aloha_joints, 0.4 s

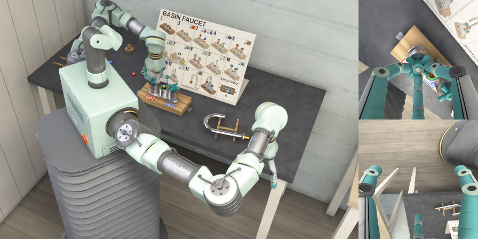R joints 128 78 -108 108 -126 134 72, 376 -455 1107, 0 0 -100, 0 100 0, 142, tips 0 -82 147, 71 41 147, -71 41 147. L joints 94 55 -98 130 -131 110 56, 388 268 957, 3 11 -99, 95 29 6, 19, tips 0 22 144, 17 -12 144, -9 -5 141. Torso joints 383. Base. Camera -341 -1050 2205, 39 59 -71, 85 -52 3
[1.640, 0.968, -1.712, 2.263, -2.278, 1.919, 0.975, 0.14, 0.000, 0.022, 0.144, 0.017, -0.012, 0.144, -0.009, -0.005, 0.141, 2.229, 1.355, -1.883, 1.892, -2.197, 2.331, 1.256, 1.00, 0.000, -0.082, 0.147, 0.071, 0.041, 0.147, -0.071, 0.041, 0.147, 0.383, 0.000, 0.000, 0.000]

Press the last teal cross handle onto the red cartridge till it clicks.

[1.736, 1.004, -1.683, 2.258, -2.207, 1.991, 0.906, 0.13, 0.000, 0.021, 0.144, 0.017, -0.012, 0.144, -0.009, -0.005, 0.141, 2.230, 1.356, -1.883, 1.893, -2.197, 2.332, 1.256, 1.00, 0.000, -0.082, 0.147, 0.071, 0.041, 0.147, -0.071, 0.041, 0.147, 0.383, 0.000, 0.000, 0.000]
